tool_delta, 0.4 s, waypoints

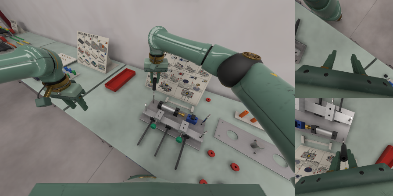R 41 350 434, 0 100 0, -100 0 0, 21. L -300 349 255, -1 100 -1, -99 0 15, 46. Base. Head 0 49. Camera 553, 0 75 66, 100 0 0

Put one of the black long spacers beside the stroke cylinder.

R512500508500500502479 L500500499 B500500500 E501500
